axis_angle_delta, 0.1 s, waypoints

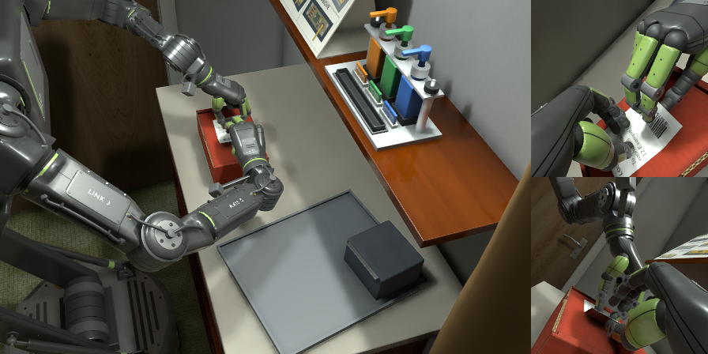R 484 21 901, 0 82 -57, 1 57 82, 17, tips 15 28 124, 24 61 125, 7 61 125, -10 40 63, -21 39 58. L 494 80 889, 1 -4 -100, -97 23 -2, 17, tips 15 -31 125, 24 -63 125, 7 -62 125, -10 -41 66, -21 -39 60. Base. Camera 262 -930 1781, 21 66 -72, 96 -29 1

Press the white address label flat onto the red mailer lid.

right position: 0.0 -0.1 0.0; rotation: -0.89 0.45 0.11 0.1; gripper: 1.7; thumb: 0.0 0.1 0.0; index: 0.0 0.1 0.0; middle: 0.0 0.0 -0.1; ring: 0.0 0.0 0.1; little: 0.0 0.1 0.2
left position: -0.2 0.0 -0.8; rotation: 0.54 0.79 0.27 0.6; gripper: 1.9; thumb: 0.0 0.0 0.0; index: 0.0 -0.1 0.0; middle: 0.0 -0.2 0.1; ring: 0.0 0.0 -0.1; little: 0.0 0.0 -0.1
base: 0.0 0.1 0.0
